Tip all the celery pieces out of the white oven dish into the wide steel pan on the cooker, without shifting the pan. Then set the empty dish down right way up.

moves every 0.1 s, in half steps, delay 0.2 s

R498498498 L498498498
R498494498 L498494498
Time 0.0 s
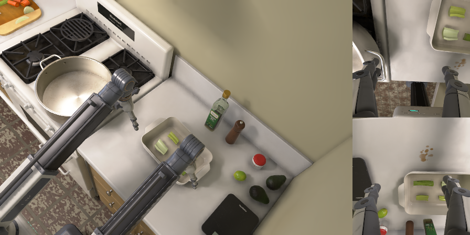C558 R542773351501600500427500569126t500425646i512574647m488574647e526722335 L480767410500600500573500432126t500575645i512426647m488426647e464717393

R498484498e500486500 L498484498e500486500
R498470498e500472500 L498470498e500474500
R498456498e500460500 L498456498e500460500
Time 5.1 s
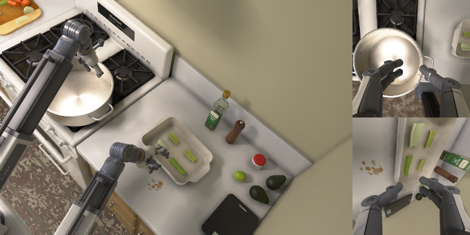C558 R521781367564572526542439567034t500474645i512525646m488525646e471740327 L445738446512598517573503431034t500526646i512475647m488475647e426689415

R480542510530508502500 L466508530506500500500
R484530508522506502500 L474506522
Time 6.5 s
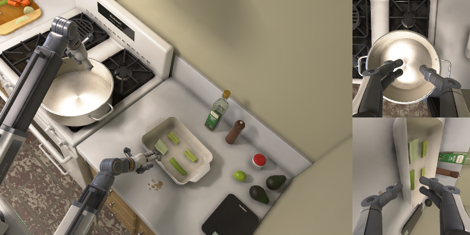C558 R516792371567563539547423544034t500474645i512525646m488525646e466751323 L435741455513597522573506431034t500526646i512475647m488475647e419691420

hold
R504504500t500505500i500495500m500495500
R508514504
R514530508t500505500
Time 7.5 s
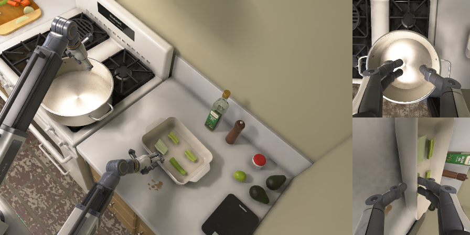C558 R521804374567563539547423544018t500483644i512517646m488519646e471762327 L435741455513597522573506431034t500526646i512475647m488475647e419691420

R502502498
hold
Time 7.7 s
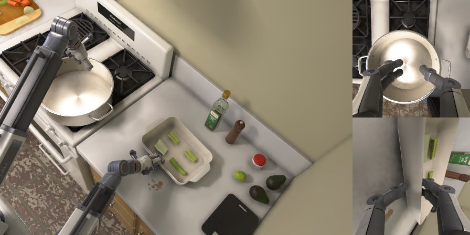C558 R522806375567563540547423544010t500488643i512514645m488515645e471763328 L435741455513597522573506431034t500526646i512475647m488475647e419691420

Rt500502501i500497500m500497500
Ri500495500m500495500
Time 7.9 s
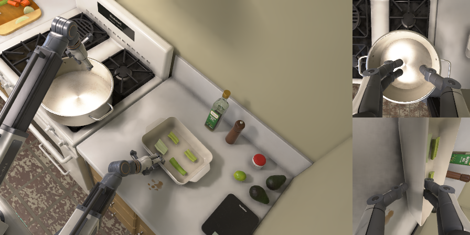C558 R522807375567563540547423544019t500482645i512518646m488518647e472763328 L435741455513597522573506431034t500526646i512475647m488475647e419691420

Rt500504500m500495500
Rt500505500i500496500m500495500
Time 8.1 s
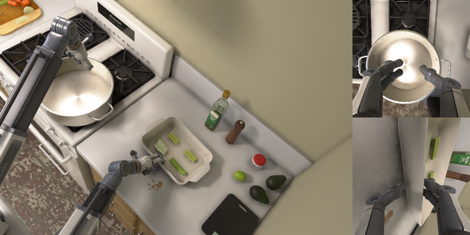C558 R522806375567563540547423544017t500483645i512517646m488517647e472763328 L435741455513597522573506431034t500526646i512475647m488475647e419691420

Rt500505500i500495500m500494500
Rt500505500i500495500m500499499
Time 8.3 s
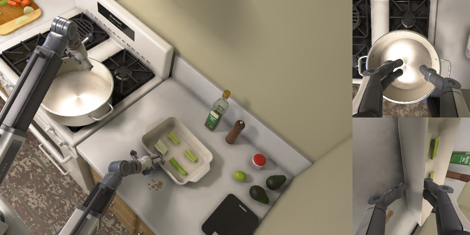C558 R522806375567563540547423544012t500485645i512514646m488514647e472763328 L435741455513597522573506431034t500526646i512475647m488475647e419691420

Rt500499500i500495500m500500499
Rt500504498i500497499m500494498
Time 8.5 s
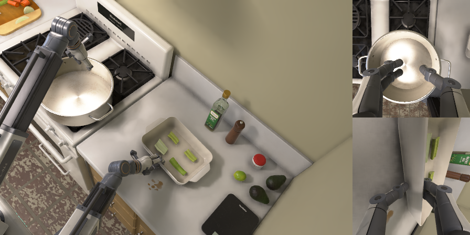C558 R522806375567563540547423544008t500487646i512511647m488513648e472763328 L435741455513597522573506431034t500526646i512475647m488475647e419691420

Rt500513494i500492496m500487496
Rt500521490i500486493m500482493
R498496498t500522488i500484492m500481491
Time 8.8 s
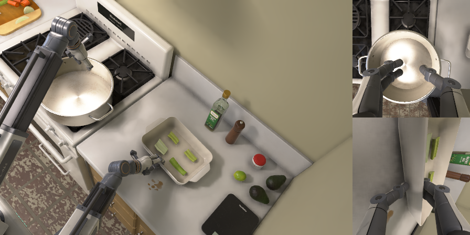C558 R522806375567563539547423544007t500488645i512510647m488513647e472763328 L435741455513597522573506431034t500526646i512475647m488475647e419691420

R498482498502500496500t500521489
R498464498506500492500m500481491
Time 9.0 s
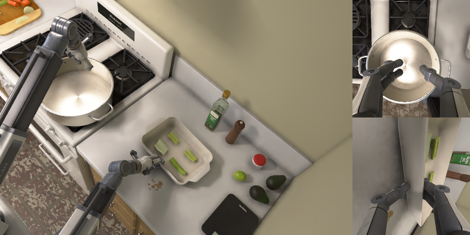C558 R522807375566564539547424544003t500490645i512509646m488511647e472763328 L435741455513597522573506431034t500526646i512475647m488475647e419691420

R496446496514500486500
R494432494518500480500
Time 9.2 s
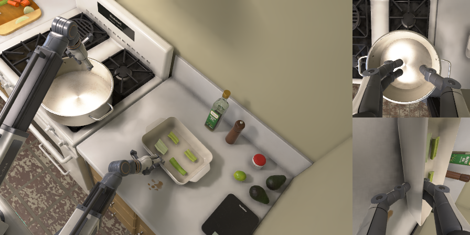C558 R522805375567562540546422543004t500489645i512509646m488512647e471762327 L435741455513597522573506431034t500526646i512475647m488475647e419691420

R494420496518500480500
R496414498516500484500
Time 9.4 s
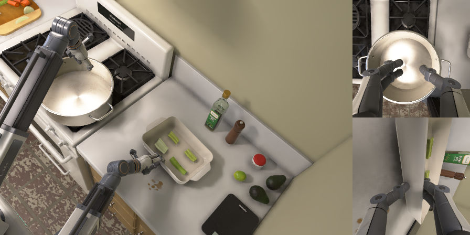C558 R522800374570558542543419540009t500486645i512510647m488513648e469760325 L435741455513597522573506431034t500526646i512475647m488475647e419691419

R496426494514500486500
hold
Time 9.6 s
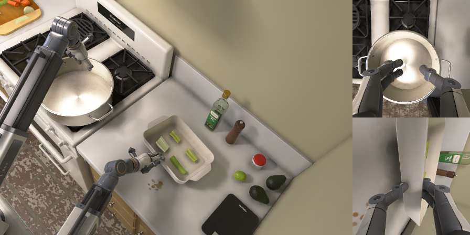C558 R521792375571555544541417538009t500485645i512511647m488511648e468755324 L435741455513597522573506431034t500526646i512475647m488475647e419691419

Ri500481491m500482491
hold
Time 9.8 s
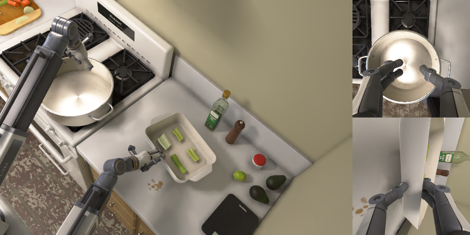C558 R521788374571554545540416537009t500485645i512511647m488511647e468752323 L435741455513597522573506431034t500526646i512475647m488475647e419691419

R500486496
R498464496
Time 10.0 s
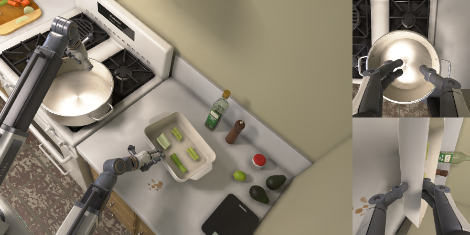C558 R521788374571554545540416537009t500485646i512511647m488511648e468753323 L435741455513597522573506431034t500526646i512475647m488475647e419691419

R496440496508498490500
R490414498508492488500
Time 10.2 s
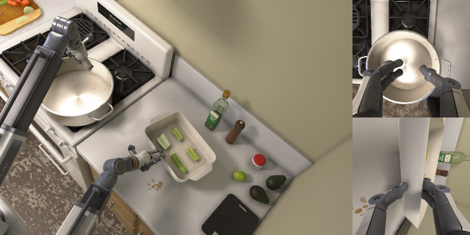C558 R521787374571554545541416537010t500485646i512511647m488511648e468751323 L435741455513597522573506431034t500526646i512475647m488475647e419691419

R484402498508486488500
R472400504510476488500
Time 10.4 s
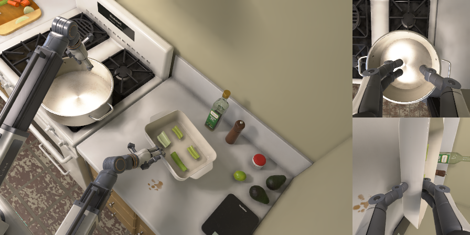C558 R520780374570555546540417538010t500485646i512511647m488511648e468745322 L435741455513597522573506431034t500526646i512475647m488475647e419691419

R464408508512466488500
R460428512512462488500
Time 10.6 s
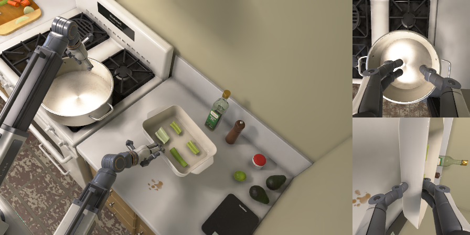C558 R518771375566554552537417541009t500485646i512511647m488511648e467738320 L435741455513597522573506431034t500526646i512475647m488475647e419691419

R460446514510460490500
R464462516510460492500t500526488i500483492
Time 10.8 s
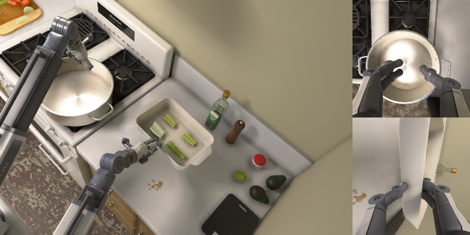C558 R513764377559554561531416545009t500485646i512511647m488511648e467733316 L435741455513597522573506431034t500526646i512475647m488475647e419691419

R466470518512462492500
R468476522512462492500
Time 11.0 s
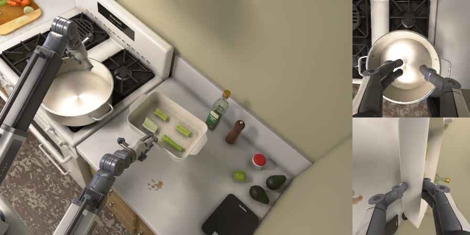C558 R509761379549554568524416549009t500485646i512511647m488511648e468731314 L435741455513597522573506431034t500526646i512475647m488475647e419691419

R468482522512462492500
R468486526514462494500
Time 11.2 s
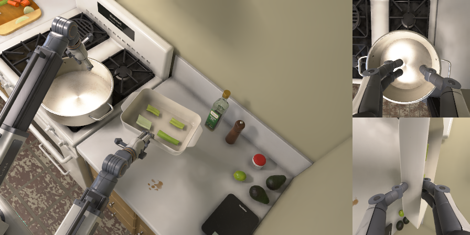C558 R505759382539554575517416552009t500485646i512511647m488511648e470730313 L435741455513597522573506431034t500526646i512475647m488475647e419691419

R466486528514462496500
R464488532514460496500
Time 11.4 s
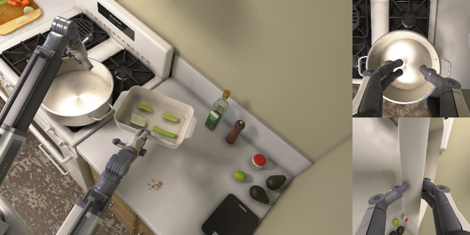C558 R502759385529554579509416553009t500485646i512511647m488511648e473730314 L435741455513597522573506431034t500526646i512475647m488475647e419691419

R464488536514460498500
R464488540514460498500
